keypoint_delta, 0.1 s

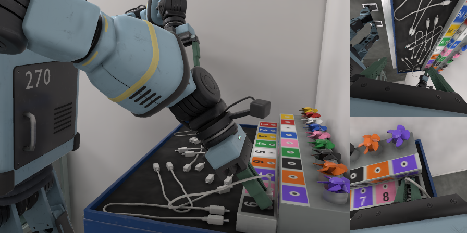R 148 262 504, 57 80 -17, -29 0 -96, 11. L 7 95 964, 7 86 -51, 89 -29 -36, 110. Base. Camera 310, 0 24 97, 100 0 0

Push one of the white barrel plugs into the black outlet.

R501499499493502489499502510 L501499499 B500500500
